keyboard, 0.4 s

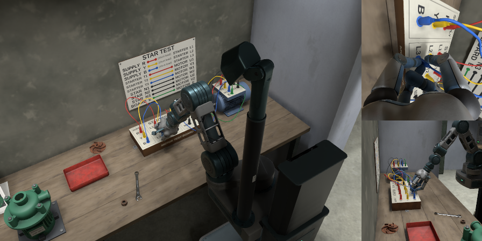R -165 1154 1195, -33 81 48, 24 -42 87, 0, tips 0 -14 154, 23 0 160, 0 -24 98, 0 0 147. Base. Camera 2006, -4 67 74, 100 7 0

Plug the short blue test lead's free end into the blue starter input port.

> f2 w2 q13
